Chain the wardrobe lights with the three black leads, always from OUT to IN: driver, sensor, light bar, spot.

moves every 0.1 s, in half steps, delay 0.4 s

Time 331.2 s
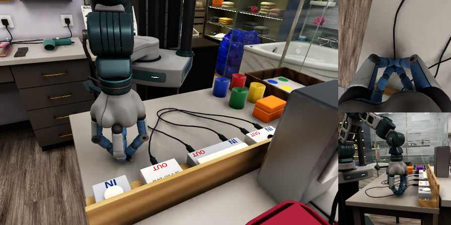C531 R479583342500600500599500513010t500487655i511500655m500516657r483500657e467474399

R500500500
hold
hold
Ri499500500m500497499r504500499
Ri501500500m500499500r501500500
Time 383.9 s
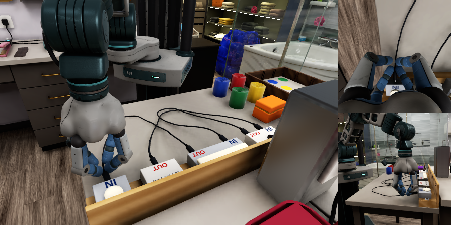C531 R473577324500600500595500470017t500480655i516500654m500516654r484500654e467481389

Rr498500501
hold
hold
hold
hold
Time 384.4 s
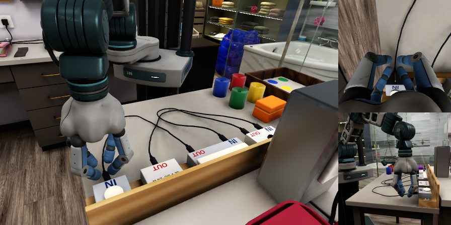C531 R473577324500600500595500470027t500477657i522500657m500523658r477500658e467481389

R501500498
hold
R501500498
R501500498t500505500i496500500m500495500r506500500
hold
Rt500505500i496500500m500494500r506500500
Rt500505500i496500500m500494500r506500500
Rt500505500i496500500m500494500r506500500
Rt500505500i496500501m500494500r503500500
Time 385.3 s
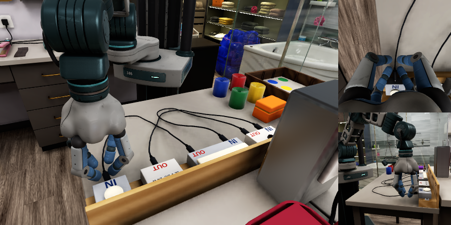C531 R473577324500600500595500470022t500479658i521500657m500521658r479500658e467481389

Rt500505500i496500500m500499499r500500499
Rt500505500i495500500
Rt500505500i494500500
Rt500506500
Rt500506499i493500499
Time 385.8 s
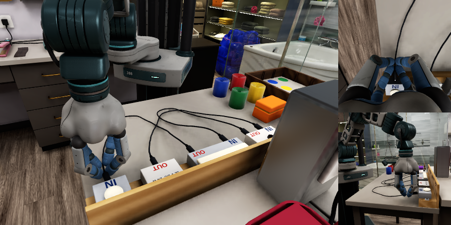C531 R473577324500600500595500470009t500487658i515500658m500516659r484500659e467481389

Rt500508499i492500499
Ri491500498
Ri490500498
Rt500510495i487500494m500492497r508500497
Rt500516491i479500487m500483492r516500492
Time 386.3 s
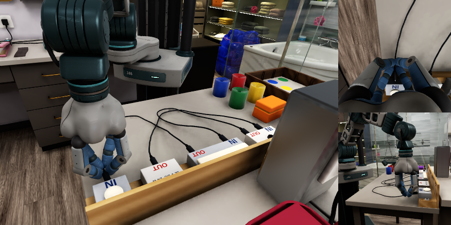C531 R473577324500600500595500470006t500491659i512500659m500517658r483500658e467481389

Rt500517490i477500486m500482491r517500491
Rr516500492
Rm500485492
hold
hold
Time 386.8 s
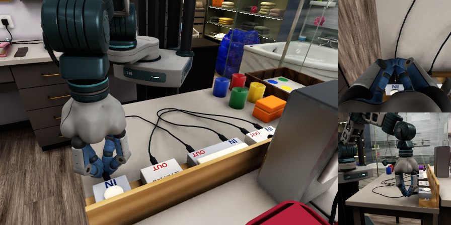C531 R473577324500600500595500470002t500493660i511500661m500514657r486500657e467481389

R500498500
R501496498
hold
R502496497
R502496497
R503496495t500517490i476500486m500484491r516500491
R504496493t500519489i473500483m500480489r520500489
R505498491t500521487i470500481m500478487r523500487
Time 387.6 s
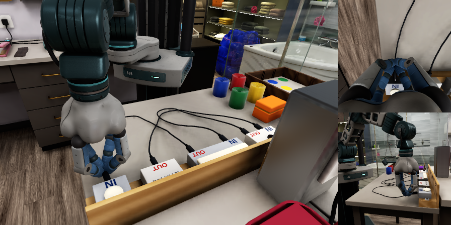C531 R473576324500600500595500470001t500493660i511500660m500513657r486500657e467481389

R508498491t500523485i467500477m500475484r525500484
R509498489t500525483i464500474m500473481r528500481
Rt500527482i462500472m500470479r530500479
hold
hold
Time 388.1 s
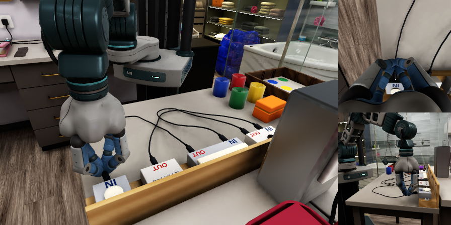C531 R473576323500600501595500470000t500493660i511500660m500512657r487500657e467482389

R507498492
R507498495m500472480
R509498496
hold
R508498493
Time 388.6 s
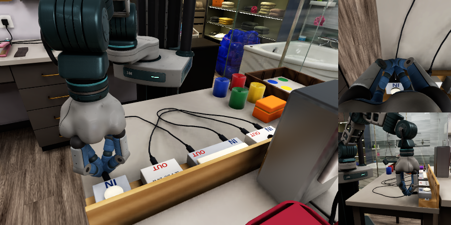C531 R473576323500600501595501469000t500494660i510500660m500511656r488500657e467482388

R509498492t500523486i468500478m500477485r524500485
R510498490t500519489i473500483m500482490r519500489
R511498488t500515492i479500488m500488494r513500493
R510498487t500511494i485500492m500494497r507500496
R510498487i486500493m500495497r507500497
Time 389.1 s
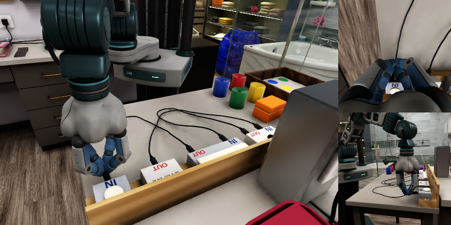C531 R474576323500600501595500469000t500494660i510500660m500511656r488500657e468482388

Rm500494497
Rt500511494
Ri484500492m500493497r508500496
R508498491t500512494i483500491m500492496
R506498494t500513493i481500490m500491495r510500495
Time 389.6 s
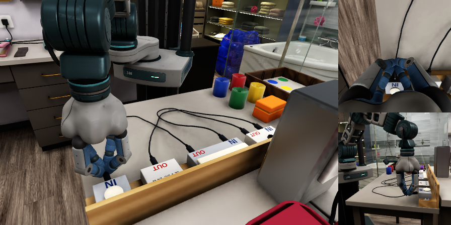C531 R474576323500600501595501469000t500493660i511500661m500511656r487500657e468482388

R503500499t500514492i480500489m500491495r511500494
R502500501t500515492i479500488m500490495r512500494
R499500502t500513493i481500489m500492495r511500494
Rt500502496i492500493m500500498r503500497
Rt500490497i505500496m500509501r493500500
Rt500484499i511500497m500513502r490500501
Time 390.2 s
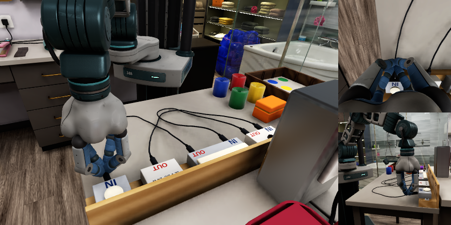C531 R474576323500600500595500469000t500493660i511500661m500509656r488500657e468482388

Rt500487500
R500502500m500509502r492500502
Rm500503501r496500501
Rm500501500r499500500
hold
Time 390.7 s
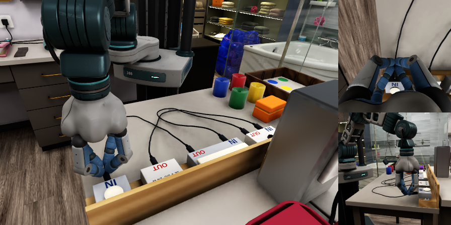C531 R474576323500600500595500470011t500485657i515500657m500515656r484500656e467481389

R499498502
hold
R498500503
R496502503
R496504503
R499506502
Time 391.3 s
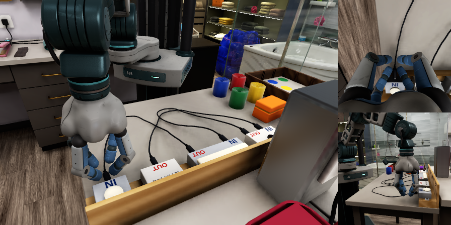C531 R474576323500600500595500470026t500478658i522500657m500523657r477500658e467481389

R500508500
R500506500
hold
hold
hold
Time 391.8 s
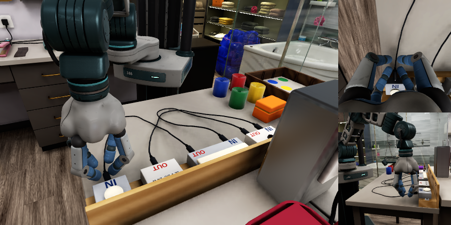C531 R473577324500600500595500470026t500478658i522500657m500523657r477500657e467481389

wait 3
R503502499t500506499i496500500m500495500r505500500
hold
Rt500506499i496500500m500495500r505500500
Rt500505500i496500500m500495500r505500500
Rt500504500i496500500m500495500r505500500
Rt500504500i496500500m500495500r505500500
Rt500505500i496500500m500499499r500500499
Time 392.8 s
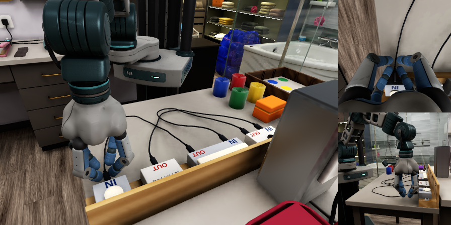C531 R474578324500600500595500470018t500482657i520500657m500520657r480500658e467481389

Ri496500500m500500499r500500499
Rt500505500i495500500
Rt500505500i495500500
Rt500506500i494500500
Rt500507499i493500499
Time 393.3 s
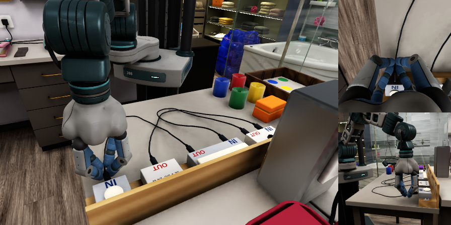C531 R474578324500600500595500470008t500489657i515500657m500516658r484500658e467481389

Ri492500499
Ri490500498
Ri489500498
Rt500512494i485500492m500490496r510500496
Rt500517491i478500487m500483492r517500492
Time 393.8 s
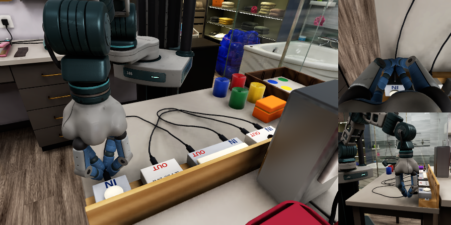C531 R474578324500600500595500470005t500492660i513500660m500517658r483500658e467481389

Ri478500486
Rm500485492r515500492
Rm500485492r515500492
Rt500517490i477500486m500484491r516500491
R498498499r517500491
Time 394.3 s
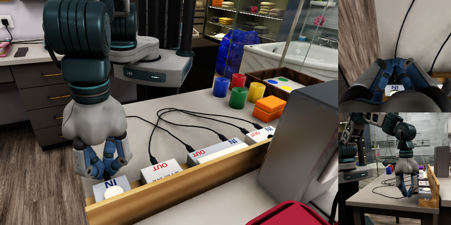C531 R474578324500600500595500470003t500493660i511500661m500515657r486500657e467481389

R498496499t500518490i476500485m500483491
R500494500i475500484m500483490r518500490
R500492500t500518489m500482490
Rt500519489i474500484m500481489r519500489
R501498498i473500483
Rt500519488m500480488r520500488
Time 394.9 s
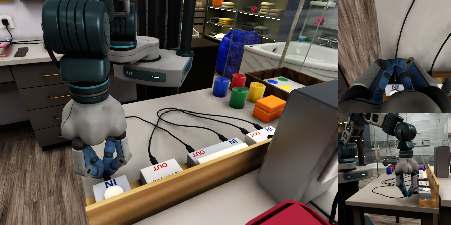C531 R473577324500600500595500470001t500493660i511500660m500514657r486500657e467482389

Rt500520488i472500482r521500488
Rt500521487i470500480m500478487r523500486
R502498497t500523485i467500477m500475484r526500483
R503498495t500525483i464500474m500472481r528500481
R504500493t500527482i462500472m500470480r530500479
R507498492
R509498489m500471480
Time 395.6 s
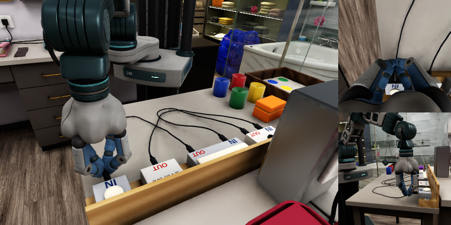C531 R473576324500600500595500470001t500494660i511500660m500513657r486500657e467481389

R510498487
R511498488
R512498486
hold
R513498485
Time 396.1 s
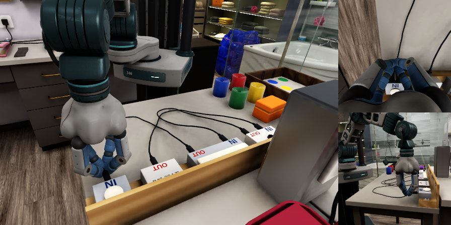C531 R474576323500600501595500469000t500494659i510500660m500513656r487500657e468482388

hold
hold
hold
R512496484
hold
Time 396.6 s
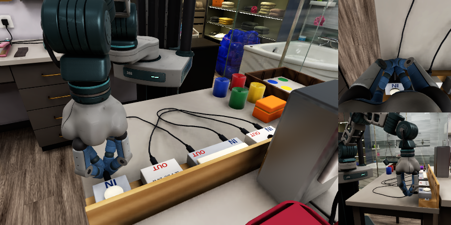C531 R474577323500600502595501469000t500494659i510500660m500512656r487500657e468483388

R513496482
hold
hold
R510498487
hold
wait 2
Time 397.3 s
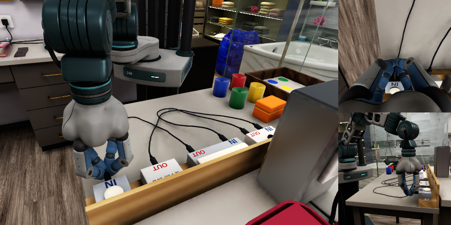C531 R475576322500600501595501469000t500494659i510500660m500512656r487500656e468483387

hold
R508498491
R503500495
R501500498
R500500500
R500500500
R500500500
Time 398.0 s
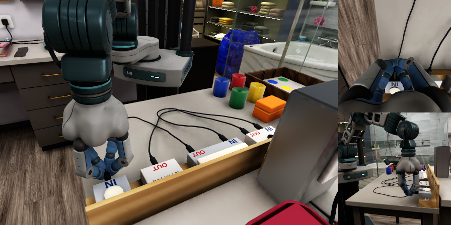C531 R475576322500600501595501469000t500494659i510500660m500512656r487500656e468483387

hold
R498500499
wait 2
R501500498t500526483i463500473r529500480
Rt500515488i474500481m500481487r520500486
Rt500492498i497500492m500499496r502500496
Rt500482499i513500497m500512501r489500500
Rt500481500i516500498m500514502r487500501
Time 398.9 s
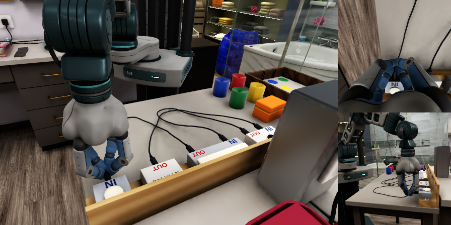C531 R475576322500600500595500470000t500494659i510500660m500512656r487500657e468482388

R502498497i514500501m500514503r487500503
Ri507500501m500511502
Rm500503501r498500501
R499498502m500499500r501500500
R498492503m500497500
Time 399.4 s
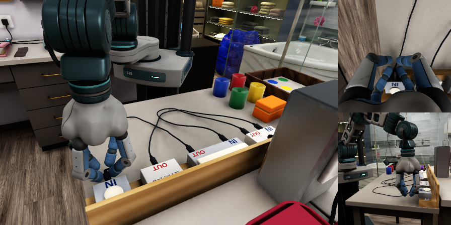C531 R474576322500600500595500470026t500477658i522500657m500523657r477500656e468482388

R497484505
R496476507
R496472507
R498470508
R498472508
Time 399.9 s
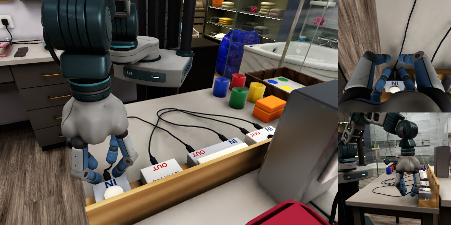C531 R474575322500600500595500470034t500474658i526500657m500527658r474500658e468482388

R496478507
R497484505
R499492502
hold
hold
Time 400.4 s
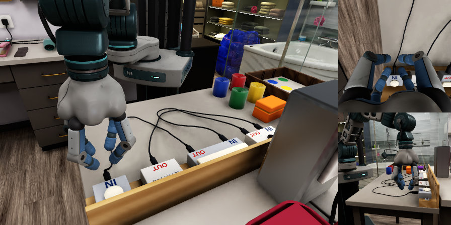C531 R474568324500600500595500470033t500474658i526500657m500526658r474500658e467478392

hold
hold
R495486509
R489468519
R483450530
R481440538
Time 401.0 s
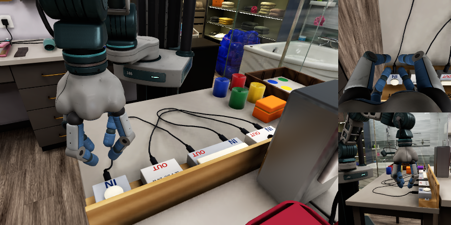C531 R473566325500600500595500470033t500474658i526500657m500526658r474500658e467477393

R481436538
R481440538
R482448531
R486458524
R493472517
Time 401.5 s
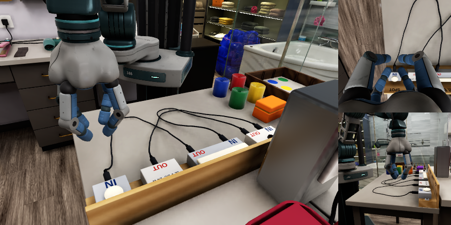C531 R470555332500600499595500470033t500474658i526500657m500526658r474500658e465472400

R494482510
R497490505
hold
R500500500
hold
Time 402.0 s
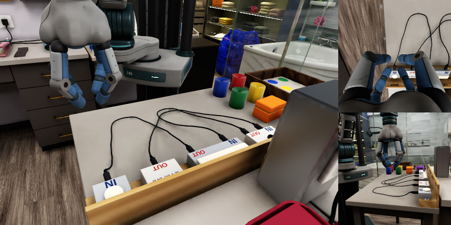C531 R466544338500600500595500470033t500474658i526500657m500526658r474500658e462467409

hold
hold
hold
hold
hold
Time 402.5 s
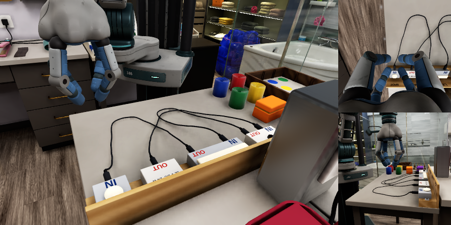C531 R466543339500600500595500470033t500474658i526500657m500526658r474500658e462466410

hold
hold
hold
hold
hold
